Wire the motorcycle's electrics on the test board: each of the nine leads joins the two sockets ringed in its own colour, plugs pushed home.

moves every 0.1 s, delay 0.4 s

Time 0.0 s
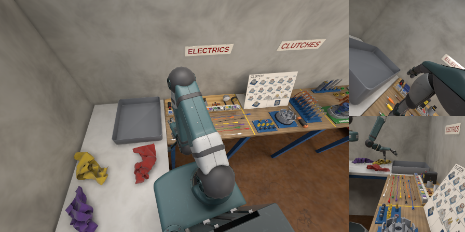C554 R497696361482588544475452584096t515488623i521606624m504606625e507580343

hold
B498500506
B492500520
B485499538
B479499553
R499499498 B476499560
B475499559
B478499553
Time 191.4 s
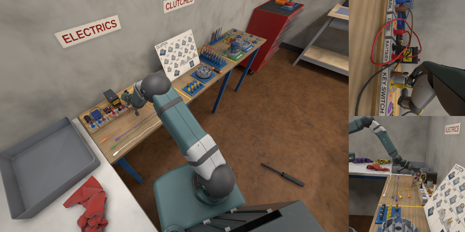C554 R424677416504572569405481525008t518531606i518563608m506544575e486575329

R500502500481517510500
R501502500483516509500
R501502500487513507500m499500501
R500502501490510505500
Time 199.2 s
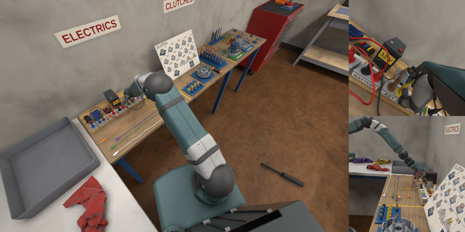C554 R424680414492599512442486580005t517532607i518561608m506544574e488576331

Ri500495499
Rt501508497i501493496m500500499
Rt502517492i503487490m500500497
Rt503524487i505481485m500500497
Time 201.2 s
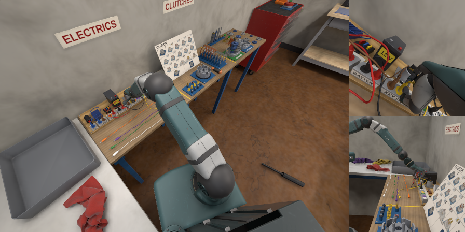C554 R424681415491599512443485581000t517536605i518556610m507545565e487578332

R499498495t507520484
R500497494t507521483i507474476
Rt507522482i507473475
R500498495
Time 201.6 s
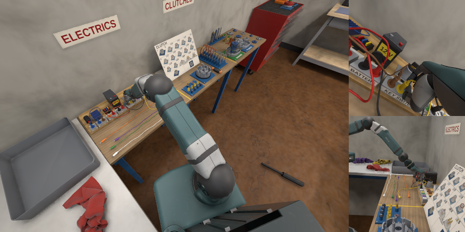C554 R424684415491599512443485581000t515543603i519551607m507545562e487580332

hold
Rt508522482i507474475
R501499497t507518485i506477479m500500502
R500500499500500500500t506506494i503491490m500499505
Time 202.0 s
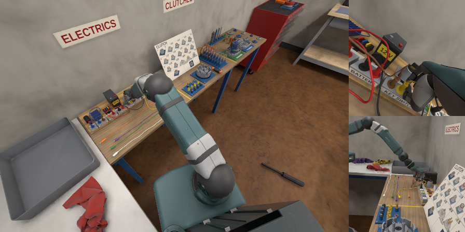C554 R424683415492599511443486581000t514544604i519551608m507545562e487579331

R500501499t504490501i499508498m500500507
Rt503485502i498514500m500499506
R500498499t504485504m500500505
R501496499t506486504m499500504
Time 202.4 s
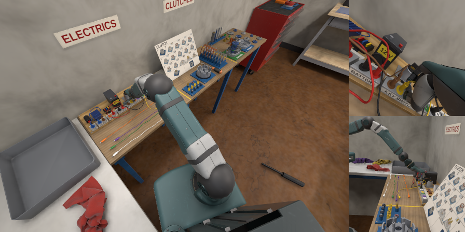C554 R425683415492599512443486581000t514545604i519551608m507545563e488579332

R501494498t507490503m499500507
R501492498t503497500i500501500m499500506
R501493498t500501500m500500505
R500495498t499503499
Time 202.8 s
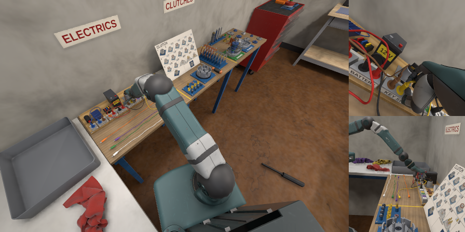C554 R424683416492599511444486581004t512534605i518562607m507544570e487579332

R500497499
R500498499m500500501
Rt499501500
R499500499m500500499
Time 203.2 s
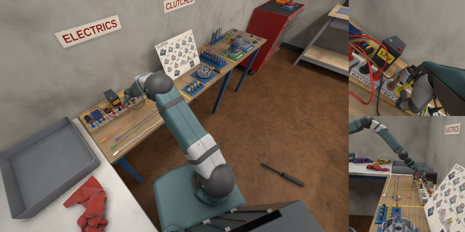C554 R425680415492599511443486581013t519526607i518565608m506544577e488577332

Rm500500498
Rm500500497
Rm500499498
Rm500499498
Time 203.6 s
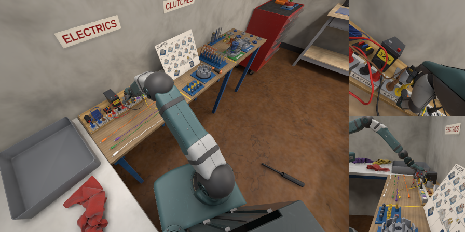C554 R425679415492599511443486581011t518529606i518565608m506544579e488576331

Rt500501500i500499500m500499498
Rt500505500i500495500m500500498
hold
R500501500i500495500
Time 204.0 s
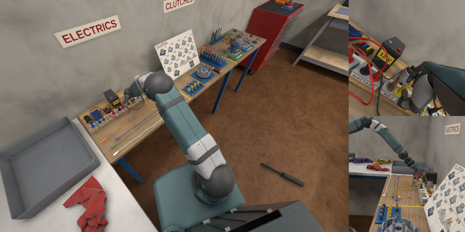C554 R424680414492599511443486581010t517529607i518565608m506544576e488576331

Rt500501500i500495500
Rt500497500i500495500
Ri501495500
Ri501494500
Ri501494500
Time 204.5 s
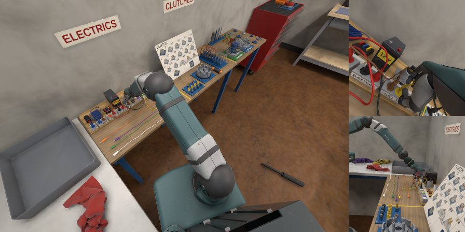C554 R424680414492599511443486581004t517533607i518561608m506544574e488576331

Ri500499499
R501500499t501505498i501496497m500500499
Rm500500498
hold
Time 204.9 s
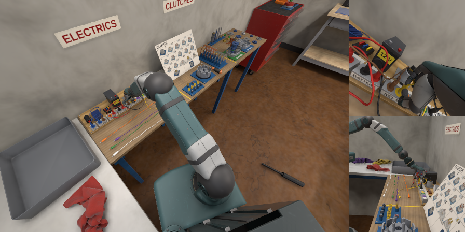C554 R424680414492599511443486581004t517530607i519556609m506543574e488577331

Rt500504499i500495498m500500498
Rt500504498i500494497m500500498
R500501501t500505498i501493497
R501501502t501505497i502492496m500500498
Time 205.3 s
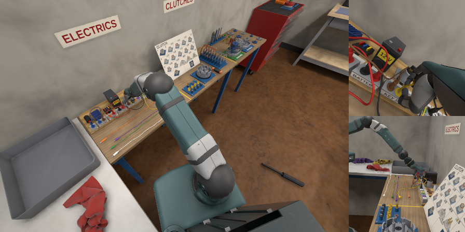C554 R424680414491599511443486581002t518533606i519555608m506544574e488576331

R501502503
R501505502t500507496i501491495
R502507501
R503510500t500508496i501489494m500500499
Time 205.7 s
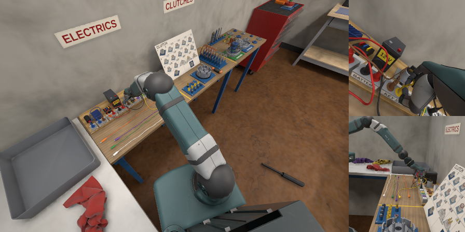C554 R424680414492599511443486581001t518534607i519555609m506544572e488576331

R502512500
R502512500t500509495
R502512500t500510495i502488493m500499499
R502513500
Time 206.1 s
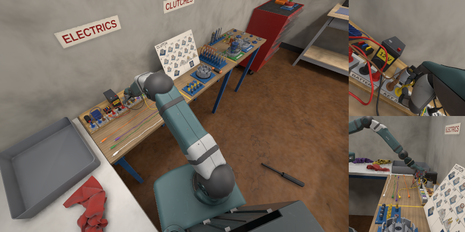C554 R424680415491599512443486581001t518534606i518555609m506544571e488577332

Rt500511495i502486493m500500499
hold
R501510499
R502507500t502512494i502485492m500500499
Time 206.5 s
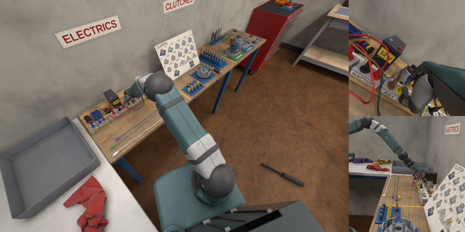C554 R424681415491599512443485581001t519534606i519556608m506544570e488578333

R502506500
Rt502513493i503484491
R502506500
Rt502514492i503483490m500500499
